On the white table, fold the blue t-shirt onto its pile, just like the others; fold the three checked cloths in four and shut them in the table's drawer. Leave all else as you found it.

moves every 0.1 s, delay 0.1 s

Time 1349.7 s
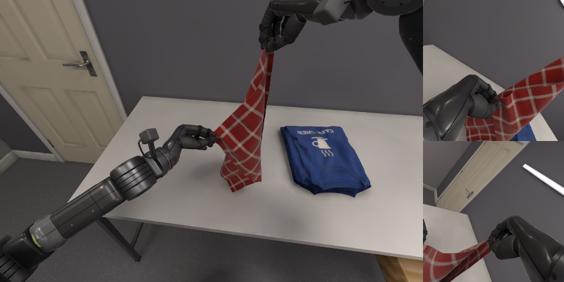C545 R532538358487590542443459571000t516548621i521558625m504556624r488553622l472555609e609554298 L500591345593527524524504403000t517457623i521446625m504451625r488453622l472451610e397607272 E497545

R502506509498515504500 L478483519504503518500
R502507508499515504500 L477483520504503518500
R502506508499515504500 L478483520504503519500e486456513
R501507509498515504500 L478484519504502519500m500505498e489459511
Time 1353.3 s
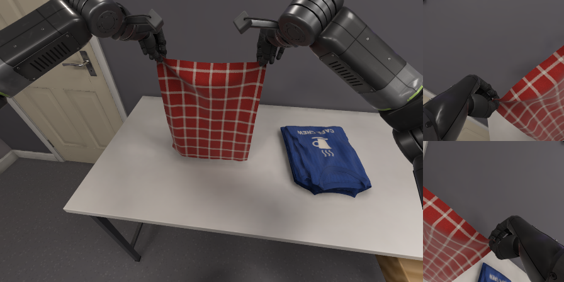C545 R535556380500594534499466594000t516548621i521558625m504556624r488553622l472555609e597557307 L463556390509594533475534410000t517455623i522445625m504453625r488453622l472451610e400544298 E497545

hold
hold
hold
hold
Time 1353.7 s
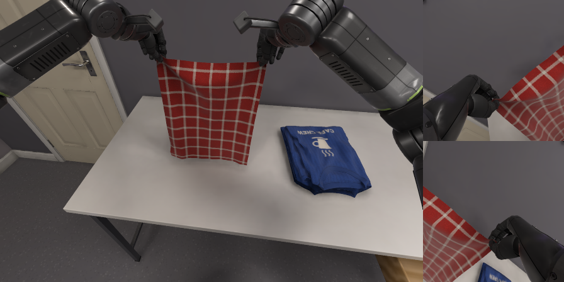C545 R535556380500594534499466594000t516548621i521558625m504556624r488553622l472555609e597557307 L463556390509594533475534410000t517455623i522445625m504453625r488453622l472451610e400544298 E497545

hold
hold
hold
hold
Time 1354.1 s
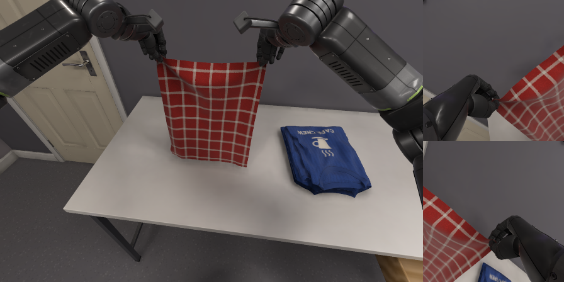C545 R535556380500594534499466594000t516548621i521558625m504556624r488553622l472555609e597557307 L463556390509594533475534410000t517455623i522445625m504453625r488453622l472451610e400544298 E497545

hold
hold
hold
hold
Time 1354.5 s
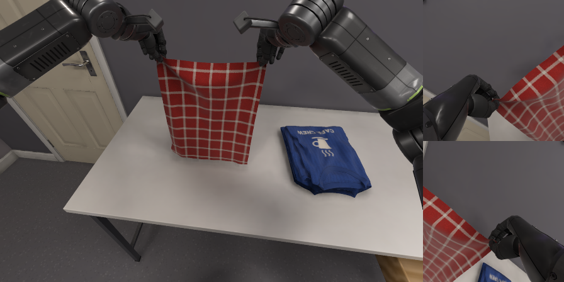C545 R535556380500594534499466594000t516548621i521558625m504556624r488553622l472555609e597557307 L463556390509594533475534410000t517455623i522445625m504453625r488453622l472451610e400544298 E497545

hold
hold
hold
hold
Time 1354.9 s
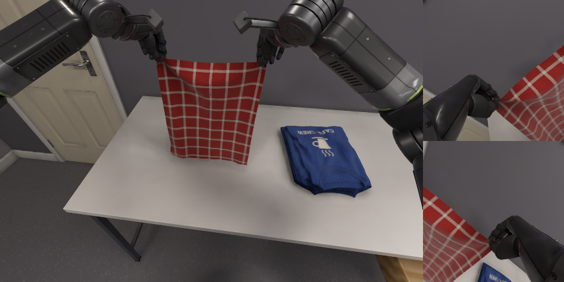C545 R535556380500594534499466594000t516548621i521558625m504556624r488553622l472555609e597557307 L463556390509594533475534410000t517455623i522445625m504453625r488453622l472451610e400544298 E497545

hold
hold
hold
hold
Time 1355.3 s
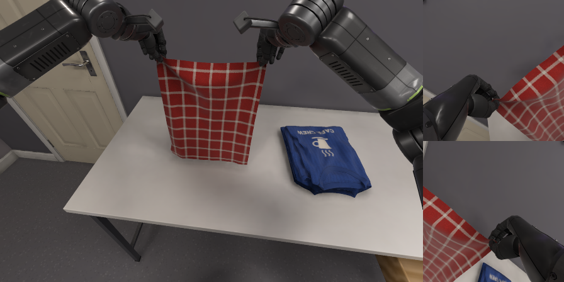C545 R535556380500594534499466594000t516548621i521558625m504556624r488553622l472555609e597557307 L463556390509594533475534410000t517455623i522445625m504453625r488453622l472451610e400544298 E497545

hold
hold
hold
hold
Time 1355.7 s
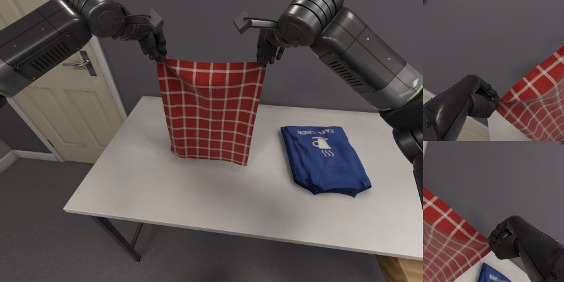C545 R535556380500594534499466594000t516548621i521558625m504556624r488553622l472555609e597557307 L463556390509594533475534410000t517455623i522445625m504453625r488453622l472451610e400544298 E497545

hold
hold
hold
R500498500 L500498501
R502494509499500500500 L500494510499500500500
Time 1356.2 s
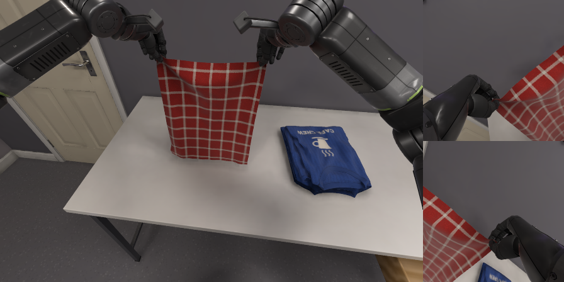C545 R535556380500594534499466594000t516548621i521558625m504556624r488553622l472555609e597557307 L463556390509594533475534410000t517455623i522445625m504453625r488453622l472451610e400544298 E497545

R504490518498500500500 L499490519498500501500
R504492520497500500500 L499491520497500501500
R503497514497500500500 L499497514497499501500
R501506502497500500500 L499506502497499501500
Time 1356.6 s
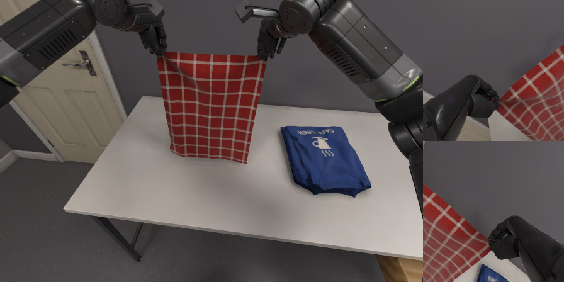C545 R536554386500595532499468595000t516548621i521558625m504556624r488553622l472555609e594554308 L463554396509595531474532409000t517455623i522445625m504453625r488453622l472451610e405542301 E497545

R500512491497500500500 L498513491497500501500
R498517482 L497517482
R497518478498500500500e509508495 L496518477498500501500
R497518476e510507494 L496518476e483506491
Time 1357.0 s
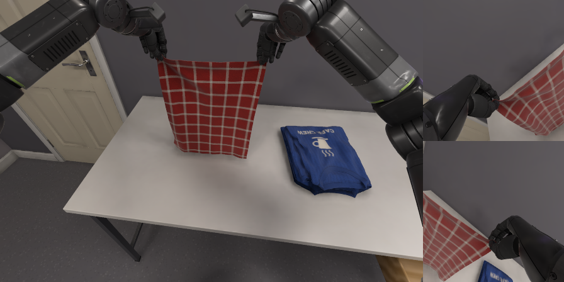C545 R536558384499596528499472596000t516548621i521558625m504556624r488553622l472555609e594557308 L462559394507596527474528407000t517455622i522445625m504453625r488453622l472451610e404544301 E497545

R497517475498500500500 L497518476498500500500
R497517475497500500500 L497517475498500500500
R497517475 L497517475497500501500
R497516475497500500500 L497515475497500501500
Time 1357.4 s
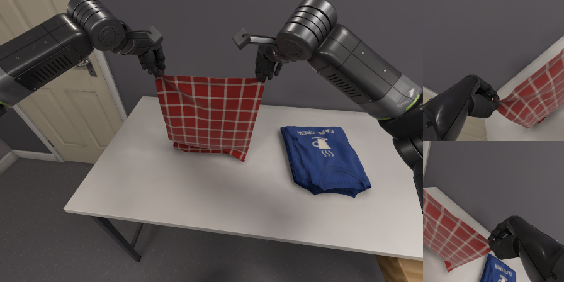C545 R535566375500597525499475597000t516548621i521558625m504556624r488553622l472555609e599560305 L461567385507597524474525407000t517455622i522445625m504453625r488453622l472451610e397547297 E497545

R497515474497500499500 L497515474497500501500
R497515474496500499500 L497515473497500501500
R497515474497500500500 L497515474497500501500
R497516474497500500500 L497516474496500500500
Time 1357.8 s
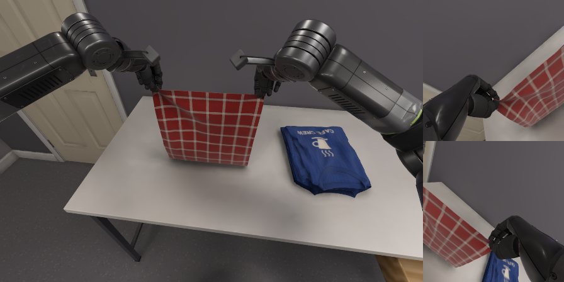C545 R534573365500598521499479598000t516548621i521558625m504556624r488553622l472555609e601564303 L460573374505598521474522406000t517455622i522445625m504453625r488453622l472451610e391550292 E497545

R497516475496500500500 L497516475496500501500
R497517476495500500500 L497517476496500501500e490502490
R497518477495500500500 L497519477495500501500
R497519477495500500500e502505497 L497518477495500501500
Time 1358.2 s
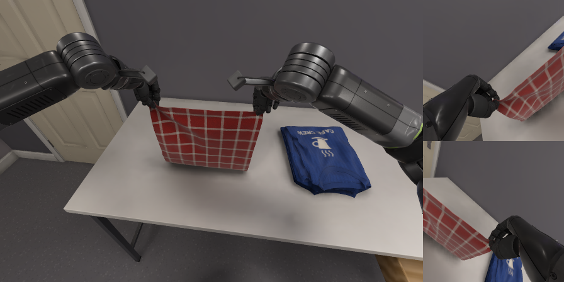C545 R532580355500599517499483599000t516548621i521558625m504556624r488553622l472555609e603567302 L458580365504599516474517405000t517455622i522445625m504453625r488453622l472451610e387552288 E497545

R497519478495500500500 L498518477495500502500
R498519478494500500500 L498519478495501502500
R498519477494500500500 L498520478494501501500
R497519477494500500500 L497520478494500501500
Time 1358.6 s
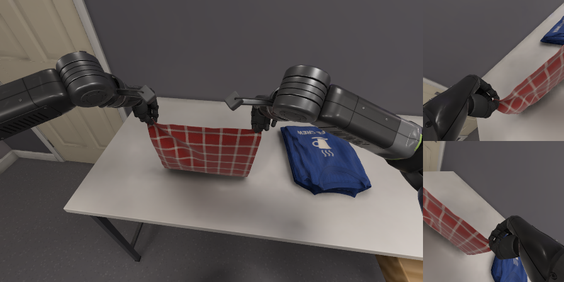C545 R531588346500600509499491600000t516548621i521558625m504556624r488553622l472555609e604570300 L457588355502600510473510404000t517455622i522445626m504453624r488453622l472451610e383554285 E497545

R497520477494500500500 L497519477494500502500
R497519478494500500500 L497518478495500502500
R498519478494500499500 L498519478495500501500
R498520479494500500500 L498520478494500502500
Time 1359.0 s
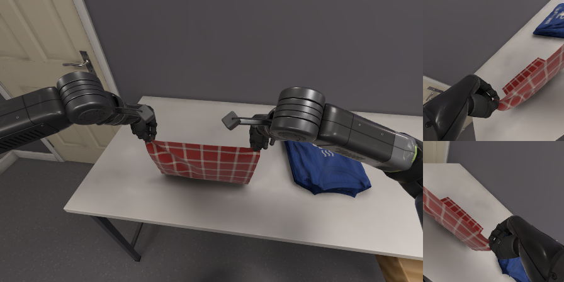C545 R530596336500600501499499600000t516548621i521558625m504556624r488553622l472555609e604574299 L456597346500600502473502404000t517455622i522445626m504453624r488453622l472451610e381557282 E497545

R497520479494500500500 L498520478493500502500
R497520479493500500500 L498521479493500502500
R498520479493499500500 L498520479493500502500
R498521479493500500500 L498520479493500502500e497504496
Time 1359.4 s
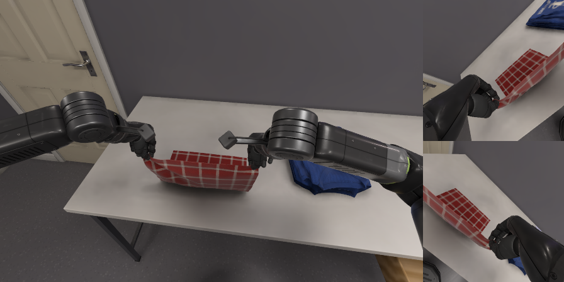C545 R529605328500600493499507600000t516548621i521558625m504556624r488553622l472555609e604579298 L455605338498600493473492404000t517455622i522445626m504453624r488453622l472451610e379559280 E497545

R498521478493500500500 L498520479494500502500e497502496
R497520478493500500500 L498520479494500502500m501504498
R497519480494500500500e499507497 L498520479494500502500
R498512487496500500500e500503498 L499512487496500501500
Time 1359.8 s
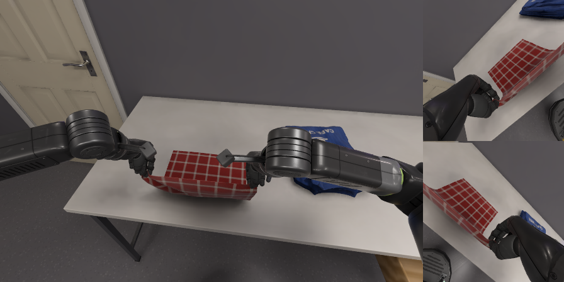C545 R528614319500598483499517598000t516548621i521558625m504556624r488553622l472555609e604583295 L454614329495599484474483405000t517455622i522445626m504453624r488453622l472451610e378561278 E497545

hold
L500499499
hold
R501499499
